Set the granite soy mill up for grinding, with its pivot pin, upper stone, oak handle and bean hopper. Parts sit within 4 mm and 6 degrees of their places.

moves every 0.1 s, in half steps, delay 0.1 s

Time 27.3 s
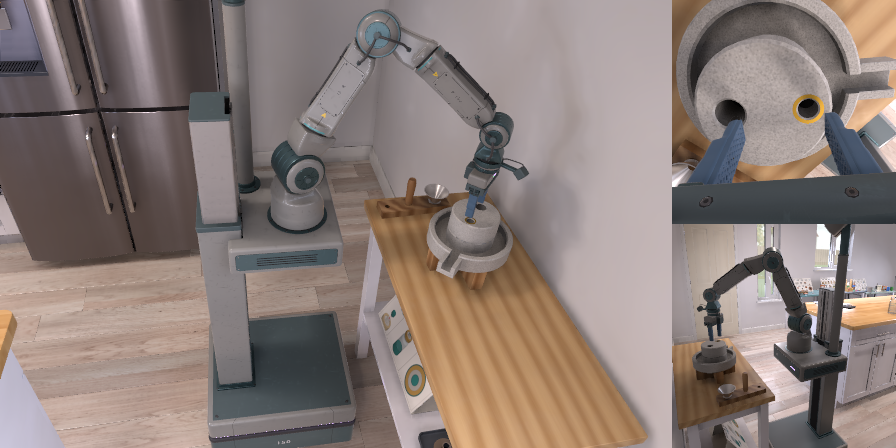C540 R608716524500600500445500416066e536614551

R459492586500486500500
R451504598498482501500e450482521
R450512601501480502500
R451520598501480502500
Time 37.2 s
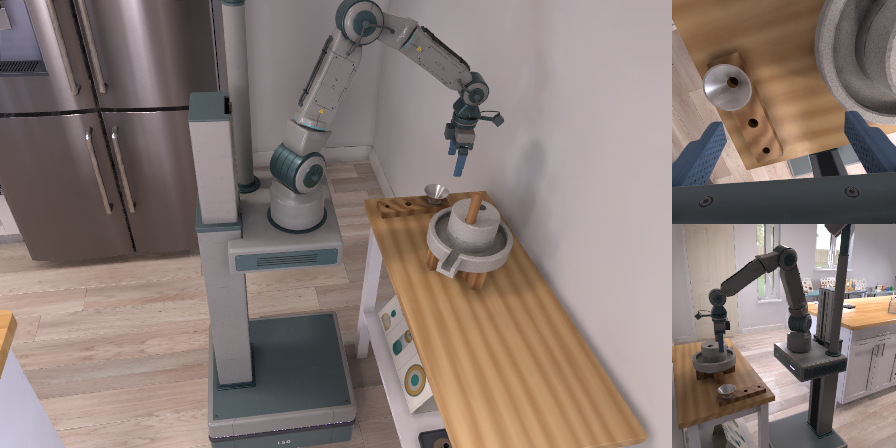C540 R602714571500600500498500400098e525612562

R493588579500488500500
R493594574500490500500
R493602561502492499500
R495602549
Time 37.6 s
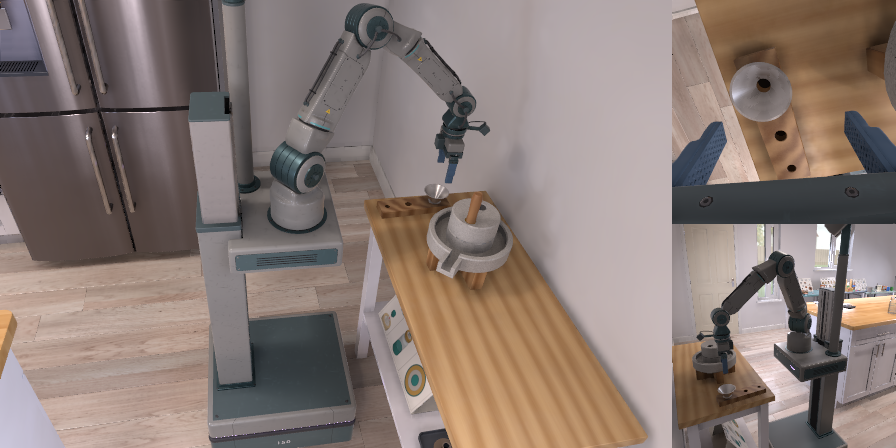C540 R601732586500600499506500400098e532618572

R497588530502498499500
R498566514
R500536504
hold
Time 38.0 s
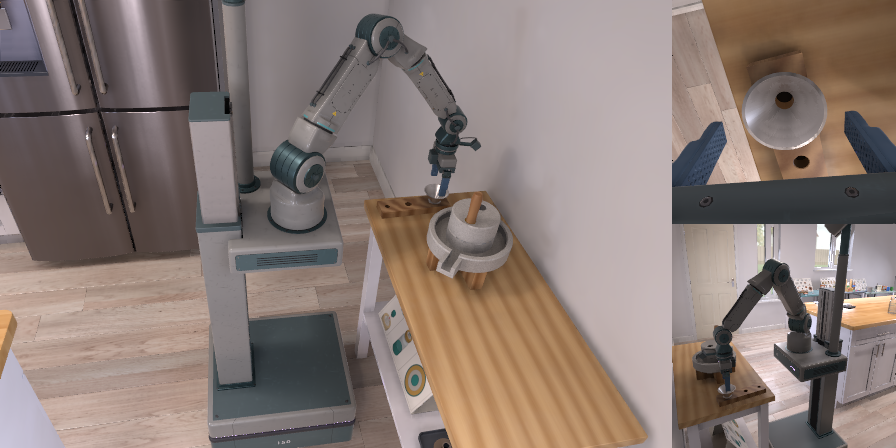C540 R600749592500600500507500400098e539627579

hold
hold
hold
R502520499
R501538497
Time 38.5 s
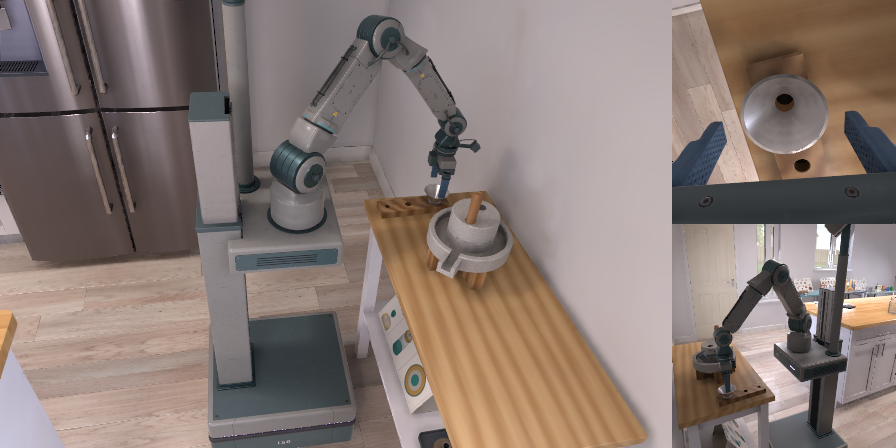C540 R600749592500600500507500400098e540627580

R499546498
R500534500
R500518500
hold
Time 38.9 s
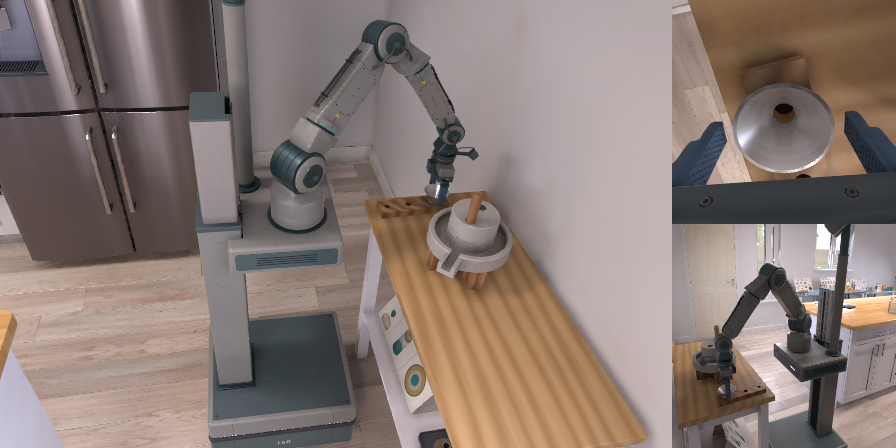C540 R600757592500600500507500400098e544631581

R500500500
R500498500500500500460
R500500500500500500460
R500500500500500500460
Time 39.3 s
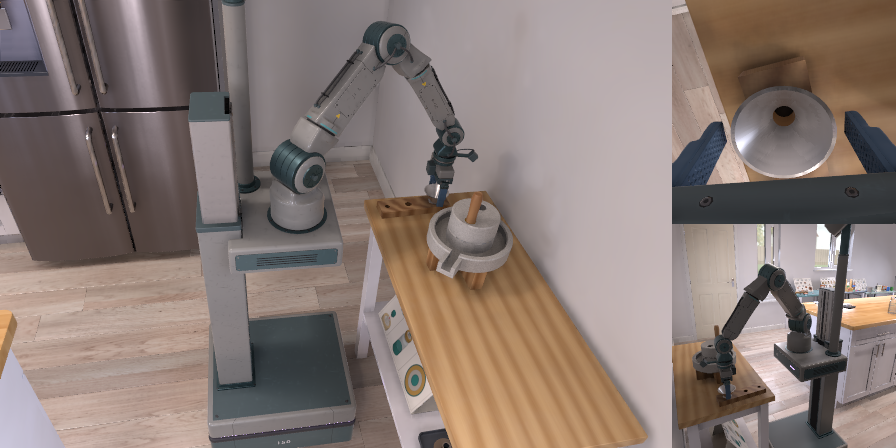C540 R600757592500600500507500400098e545632581

R499500498500500500490
R500500500500500500490
R500500500500500500490
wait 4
R500480500
R500456500
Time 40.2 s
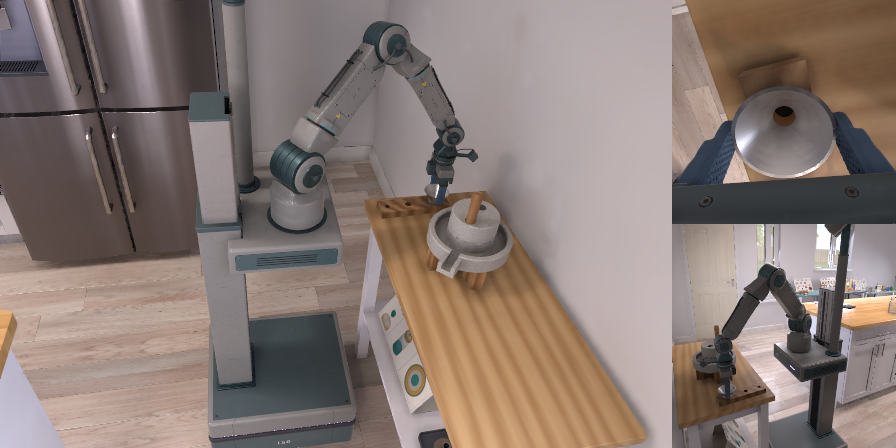C540 R600757592500600500507500400078e545632581

R502422495e461462488
R503404488
R508394474
R513396456
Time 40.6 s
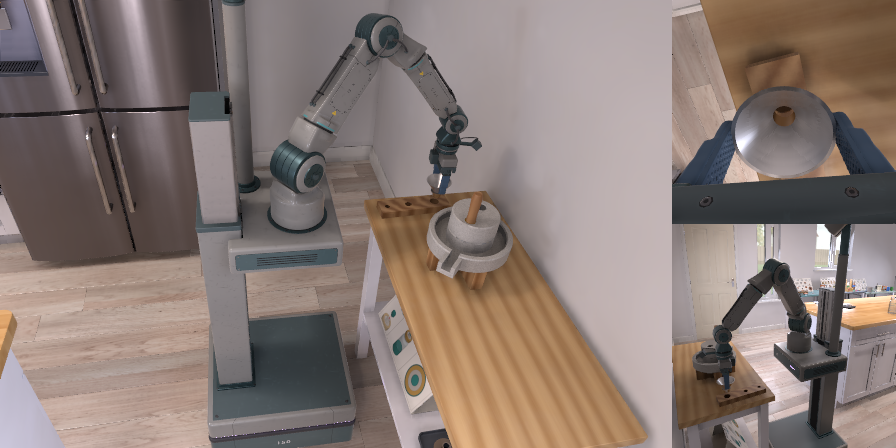C540 R601744591500600501507501400078e538625579

R517402439
R521410428
R523422418
R527430412
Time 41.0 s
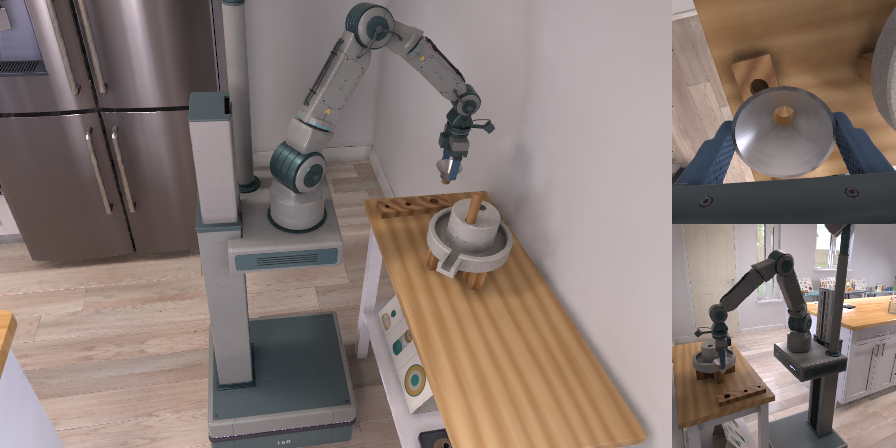C540 R603727582500600501507501400078e532617569

R528438405
R531444401
R531456397
R532464394
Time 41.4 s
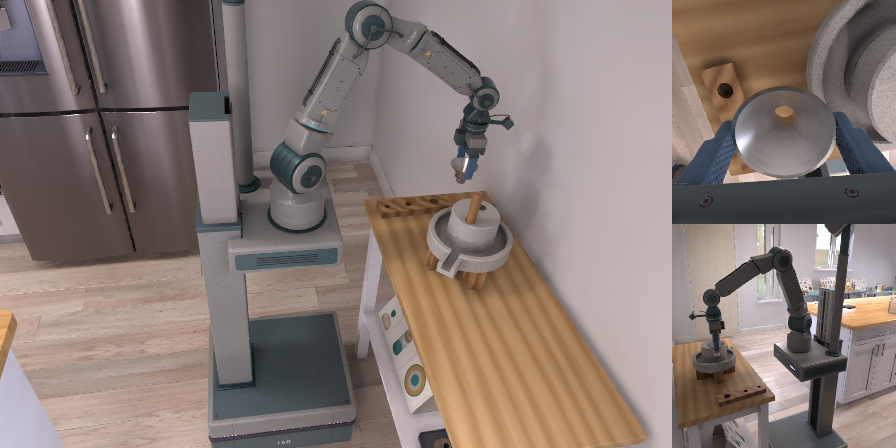C540 R609711562500600501507501400078e531613559

R531478392e524506475
R529492398
R523514423
R514524451
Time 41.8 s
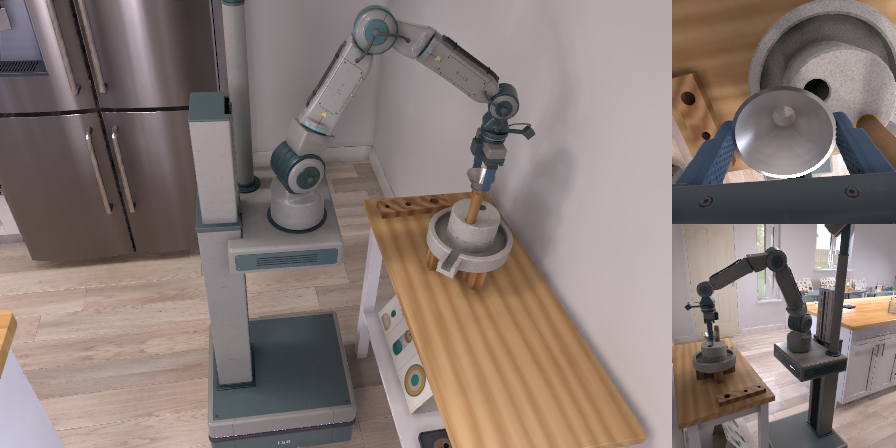C540 R615707541500600501507501400078e535614554

R506520480
hold
R500502500
hold
